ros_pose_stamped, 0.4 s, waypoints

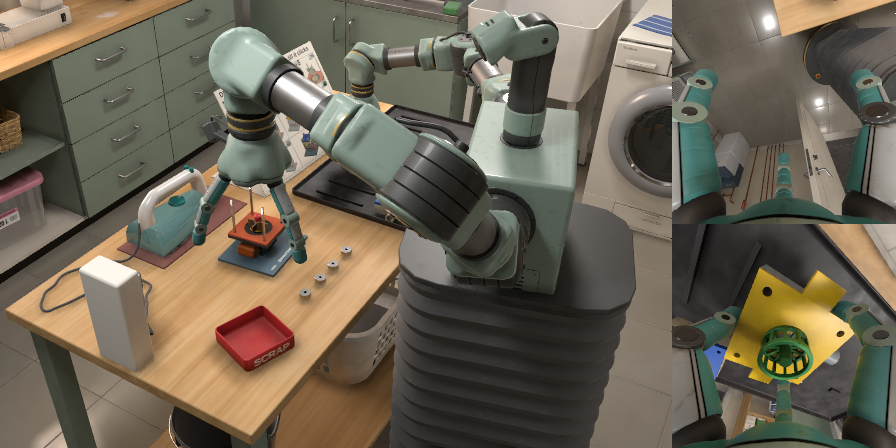R 442 -591 95, -1 0 -100, -15 -99 0, 108, tips 0 -56 147, 57 32 147, -56 31 147. L 346 353 477, 0 0 -100, 0 -100 0, 142, tips 0 82 147, 71 -41 147, -71 -41 147. Base. Camera 12 1121 1060, 23 -79 -57, -96 -28 0
right_pose: {position: {x: 0.4424, y: -0.5909, z: 0.0953}, orientation: {x: -0.997, y: 0.078, z: 0.003, w: 0.002}}
right_gripper: {position: 0.1076}
right_thumb: {thumb_x: 0.0000, thumb_y: -0.0559, thumb_z: 0.1469}
right_index: {index_x: 0.0570, index_y: 0.0319, index_z: 0.1472}
right_middle: {middle_x: -0.0559, middle_y: 0.0315, middle_z: 0.1471}
left_pose: {position: {x: 0.3465, y: 0.3530, z: 0.4772}, orientation: {x: 1.000, y: 0.000, z: 0.000, w: 0.000}}
left_gripper: {position: 0.1421}
left_thumb: {thumb_x: 0.0000, thumb_y: 0.0820, thumb_z: 0.1466}
left_index: {index_x: 0.0711, index_y: -0.0410, index_z: 0.1465}
left_middle: {middle_x: -0.0711, middle_y: -0.0410, middle_z: 0.1465}
base: {forward: 0.0000, left: 0.0000, turn_left: 0.000}

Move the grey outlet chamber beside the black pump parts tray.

right_pose: {position: {x: 0.4375, y: -0.6047, z: 0.0404}, orientation: {x: -0.997, y: 0.078, z: 0.001, w: -0.002}}
right_gripper: {position: 0.0930}
right_thumb: {thumb_x: 0.0000, thumb_y: -0.0339, thumb_z: 0.1449}
right_index: {index_x: 0.0191, index_y: 0.0139, index_z: 0.1442}
right_middle: {middle_x: -0.0189, middle_y: 0.0135, middle_z: 0.1431}
left_pose: {position: {x: 0.3465, y: 0.3543, z: 0.4768}, orientation: {x: 1.000, y: 0.000, z: 0.000, w: 0.001}}
base: {forward: 0.0000, left: 0.0002, turn_left: 0.000}
